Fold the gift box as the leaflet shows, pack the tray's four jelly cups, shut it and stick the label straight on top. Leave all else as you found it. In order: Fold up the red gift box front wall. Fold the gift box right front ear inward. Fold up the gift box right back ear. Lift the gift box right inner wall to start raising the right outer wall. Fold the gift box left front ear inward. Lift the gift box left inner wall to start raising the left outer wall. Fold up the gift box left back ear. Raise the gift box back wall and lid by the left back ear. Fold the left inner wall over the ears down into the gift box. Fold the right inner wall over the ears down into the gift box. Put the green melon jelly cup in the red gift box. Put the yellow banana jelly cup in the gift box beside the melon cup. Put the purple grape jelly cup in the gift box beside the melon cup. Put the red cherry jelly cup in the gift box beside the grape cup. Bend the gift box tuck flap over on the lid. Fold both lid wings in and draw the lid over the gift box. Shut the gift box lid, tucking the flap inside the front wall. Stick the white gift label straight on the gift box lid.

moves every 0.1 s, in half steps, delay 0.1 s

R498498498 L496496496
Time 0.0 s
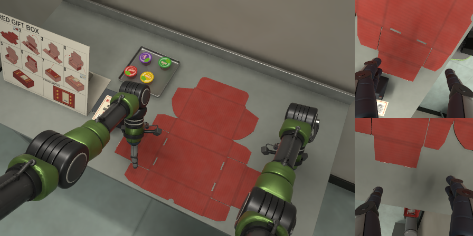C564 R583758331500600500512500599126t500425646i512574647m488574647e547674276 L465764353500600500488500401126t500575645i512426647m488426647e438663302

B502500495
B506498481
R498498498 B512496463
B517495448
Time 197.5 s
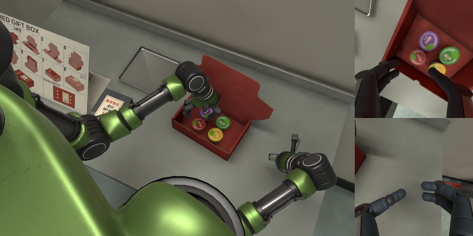C564 R595758341534582546594472481028t500477629i512522630m488522630e520710265 L518759381484599502598516489059t500539645i512462646m488462646e437708335

Rt500460516i500540516m500540516
Rt500460510i500544509m500543509
hold
Rt500485498i500514498m500514498
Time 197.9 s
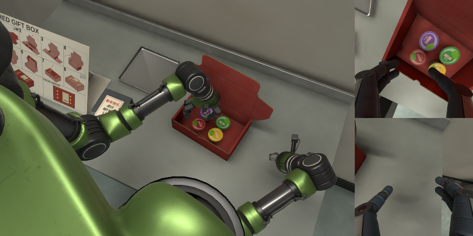C564 R595758341534582546594471481103t500439647i512560648m488560648e520710265 L518759381484599502598516489059t500539645i512462646m488462646e437708335

Rm500505499
hold
R496496504500498498500t500504500i500496500m500496500 L500498500502504500500t500504500i500496500m500496500
R490482523499484494500t500512500i500488500m500488500 L504496500510516505500t500513500i500487500m500487500
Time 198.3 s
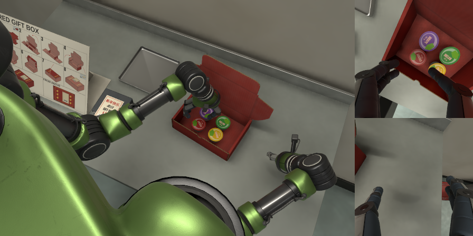C564 R595758341534582546594471481126t500425645i512574646m488574647e520710265 L518759381484599502598516489059t500539645i512462646m488462646e437708335

R484466549499470488500t500512500i500488500m500489500 L508492499519530508500t500520500i500480500m500480500
R480454564499460484500t500511500i500489500m500490500 L510486501527540512500t500525500i500475500m500475500
R480450570500456482500t500511500i500489500m500489500 L510480501529542515500t500525500i500477500m500476500
R478450570502456482500t500511500i500489500m500489500 L510474503531542515500i500483500m500483500
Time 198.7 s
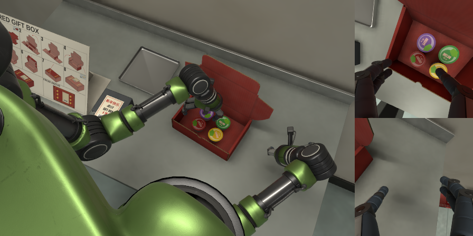C564 R593754348532580550594466495105t500438646i512560647m488561647e522709268 L519758381481597514595522476099t500559646i512443647m488443647e438708334

R478450568503456484500t500511500i500489500m500490500 L508468505531542515500
R478450568503456484500t500511500i500489500m500489500 L507460507531542515500m500498500
R480454564503460484500t500511500i500489500m500489500 L507452509531542517500
R484468545503472488500t500511500i500488500m500489500 L509446511533542517500
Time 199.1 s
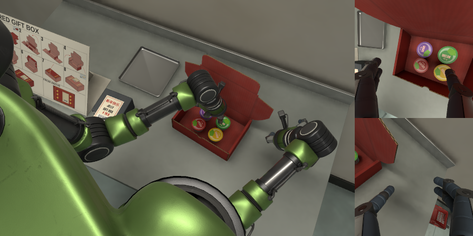C564 R589745361525576559587456520079t500452646i512547647m488548647e526707275 L521752383479590538583537457126t500576646i512425647m488426647e440708333

R492484521t500511500i500488500m500489500 L509440511533540515500
Rt500512500i500488500m500488500 L509436513533540515500
Rt500504499i500497499m500497499 L509434515533540515500
Rt500517495i500487497m500487497 L511436517533540515500
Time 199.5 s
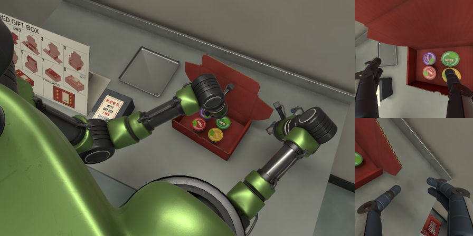C564 R587741368521574563582451530051t500465646i512533647m488535647e528705278 L523742386484578560566554447126t500576646i512426647m488426647e441707331

Rt500504499i500497499m500497499 L510440519533540515500
Rt500516496i500487498m500487498 L508448519531540515500
Rt500495502i500502501m500501501 L508456521531542515500
L506464523531542515500
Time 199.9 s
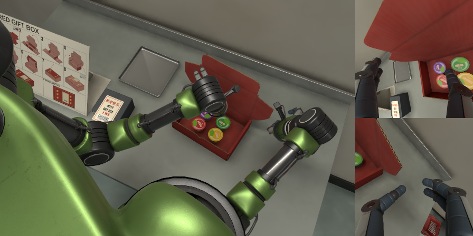C564 R587741367521574563582451530032t500477643i512525645m488526645e528705278 L526730389495563578546571446126t500576646i512426647m488426647e442708330

L506470523533542515500
Ri500503501 L506478525531542515500
L504486524531542517500
L504494526529544517500
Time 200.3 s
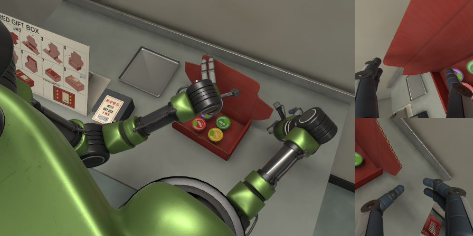C564 R587741367521574563582451530039t500471645i512527646m488528646e528705278 L528725394512547587524584452126t500576646i512426647m488426647e438709328

L504500526527544516500
L503506528525546516500
L503510528523546516500
L503514528523546516500
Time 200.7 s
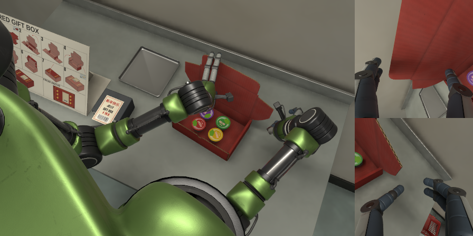C564 R587741367521574563582451530040t500471645i512528647m488528646e528705278 L529724399532534588503593463126t500576646i512426647m488426647e432710327

L504516526519544516500
L500512518513530511500
hold
hold
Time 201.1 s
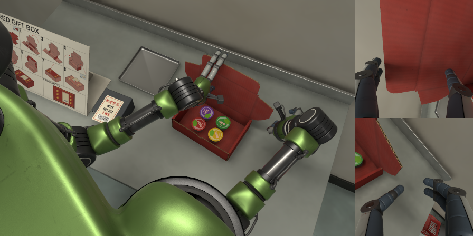C564 R587741367521574563582451530040t500471645i512528647m488528646e528705278 L531727404552528581485596476126t500576646i512426647m488426647e428711327

L498500498500502500500
hold
L498498500500500500500
L498500500
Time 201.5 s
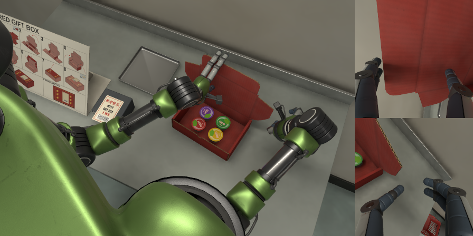C564 R587741367521574563582451530040t500471645i512528647m488528646e528705278 L531727404553528580484596477126t500576646i512426647m488426647e427711327

L498506500
L496514498
L496520498
L496520498
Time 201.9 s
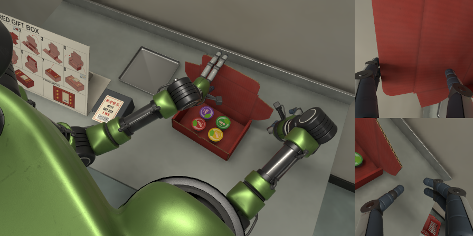C564 R587741367521574563582451530040t500471645i512528647m488528646e528705278 L531729404553528580484596477126t500576646i512426647m488426647e427711327

L493514491502500498500i500501500
L487512483502500496500
L482514474505502494500i500505501m500504501
R498498500 L477520468507502495500i500506502m500506502
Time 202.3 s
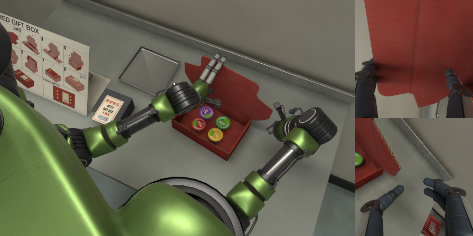C564 R587741367521574563582451530040t500471645i512528647m488528646e528705278 L530730402554526580486597479126t500576646i512422645m488422645e425711326

L475528466511500493500i500507503
L475536468513500493500i500509504m500509504
L478546472513500493500i500511505m500511505
L480556476511500493500i500514506m500514506
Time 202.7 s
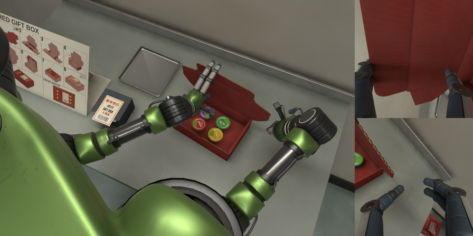C564 R587741367522574563582451530040t500471645i512528647m488528646e528705278 L526733396555517582491599486126t500576646i512417642m488417642e418711322

L482566478509500495500i500518508m500518508
L484568482i500520508m500520508
L489556487502500498500i500516506m500516506
L491548491
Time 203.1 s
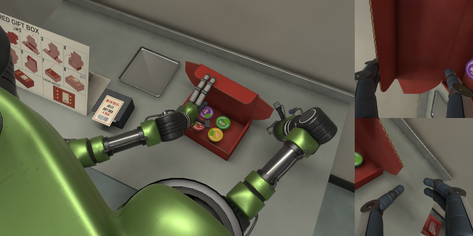C564 R587741367521574563582451530040t500471645i512528647m488528646e528705278 L524743393555510583495599491126t500576646i512429648m488429647e412712320

L494540495500500500500
L496532498i500505502m500504502
L498522500i500503501m500503501
Li500502501m500502501
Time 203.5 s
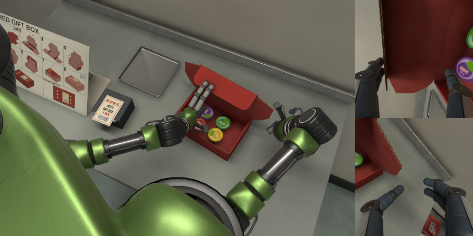C564 R587741367522574563582451530040t500471645i512528647m488528646e528705278 L523749392556509583495600492126t500576646i512431649m488431649e412711320

L500506502i500502501m500502501
Li500501500m500501500
hold
Li500501500m500501500
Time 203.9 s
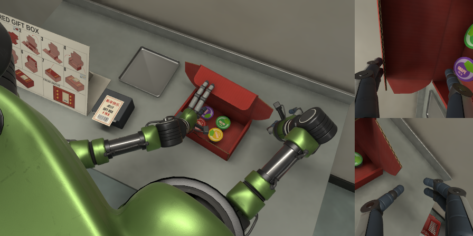C564 R587741367521574563582451530040t500471645i512528647m488528646e528705278 L523750392556510583495600492126t500576646i512429648m488429648e413711320

hold
Li500502500
L498500500m500502501
Li500502501
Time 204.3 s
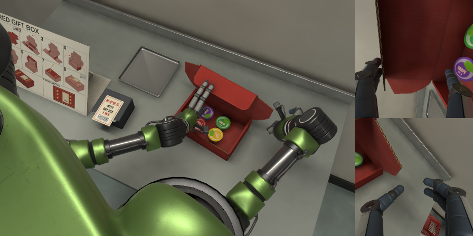C564 R587741367522574563582451530040t500471645i512528647m488528646e528705278 L523750392556510583495600492126t500576646i512427647m488427647e413711320

L489496487t500493500i500501500m500501500
L466486453t500488500i500501500m500501500
L445474441492500499500t500489499i500501500m500501500
L430464472476498496500t500490499
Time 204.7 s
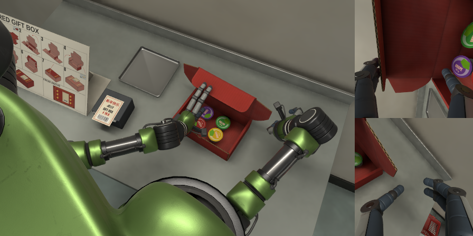C564 R587741367521574563582451530040t500471645i512528647m488528646e528705278 L520749388555510583495599491124t500566646i512426646m488426646e410711319

L428458518461496492500t500489500
L431456548452494494500t500488500m500501500
L440460561450494496500t500488500
L448466566450494498500t500488500
